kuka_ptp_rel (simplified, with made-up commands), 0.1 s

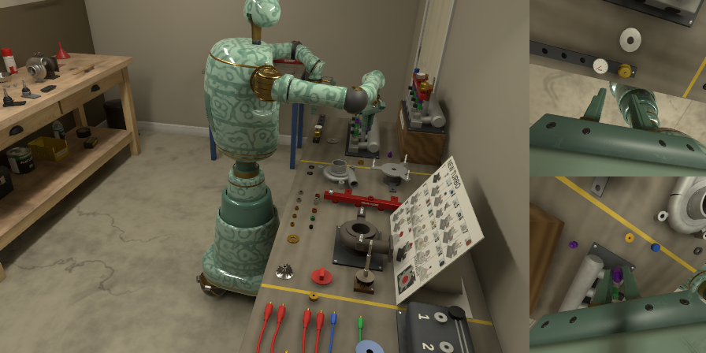R joints 90 33 -89 90 -129 108 -87, 510 -159 150, 0 0 -100, -94 -35 0, 18. L joints 90 33 -92 126 116 -107 103, 351 95 151, 3 -1 -100, -41 -91 0, 41. Torso joints 374. Base. Camera -260 -1655 851, 18 85 -50, 98 -21 0

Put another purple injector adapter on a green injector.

R: PTP_REL {A1 0.61, A2 -1.66, A3 0.07, A4 -0.45, A5 0.12, A6 0.66, A7 0.86}
R: GRIP(0.0)
L: PTP_REL {A1 0.63, A2 0.46, A3 -0.16, A4 1.31, A5 0.73, A6 0.02, A7 0.83}
